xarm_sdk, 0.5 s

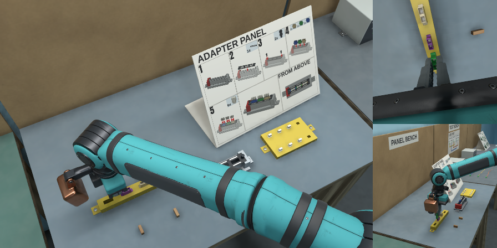R 575 425 79, 0 0 -100, -99 -13 0, 8. Camera 124 390 965, 54 -20 -82, -34 -94 0
arm.set_servo_cartesian([575.0, 425.0, 78.8, -179.9, 0.1, -82.8])
arm.set_gripper_position(64)

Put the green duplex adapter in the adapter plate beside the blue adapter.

arm.set_servo_cartesian([567.3, 296.6, 110.0, -180.0, 0.0, -82.8])
arm.set_gripper_position(2)
